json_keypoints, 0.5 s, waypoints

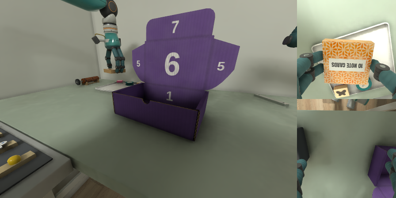R 386 -18 974, -4 17 -98, -41 90 17, 126, tips 0 -75 145, 12 74 147, -12 73 147. L 433 579 912, 0 0 -100, 0 100 0, 70, tips 0 45 146, 12 -42 146, -12 -42 146. Base. Head 46 20. Camera 162 67 962, 65 67 -34, 72 -70 0
{"right": {"points": [390.7, -38.1, 1092.5, 415.6, -83.2, 961.8, 356.0, 47.8, 986.8], "thumb": [0.0, -75.3, 145.4], "index": [11.5, 74.3, 146.7], "middle": [-11.5, 73.5, 146.8]}, "left": {"points": [432.3, 578.6, 1031.9, 432.8, 624.0, 912.1, 432.4, 534.2, 911.7], "thumb": [0.0, 44.9, 145.7], "index": [11.5, -42.1, 146.5], "middle": [-11.5, -42.0, 146.5]}, "base": [0.0, 0.0, 0.000], "head": [0.802, 0.350]}

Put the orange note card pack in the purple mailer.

{"right": {"points": [390.7, -38.1, 1092.4, 415.6, -83.3, 961.7, 356.0, 47.8, 986.7], "thumb": [0.0, -74.9, 145.1], "index": [11.5, 74.2, 146.8], "middle": [-11.5, 73.8, 146.6]}, "left": {"points": [369.1, 481.8, 1045.1, 365.5, 518.4, 924.9, 372.9, 443.9, 925.3], "thumb": [0.0, 33.6, 144.8], "index": [11.5, -31.6, 145.6], "middle": [-11.5, -32.0, 145.7]}, "base": [0.2, 0.0, 0.000], "head": [0.799, 0.351]}
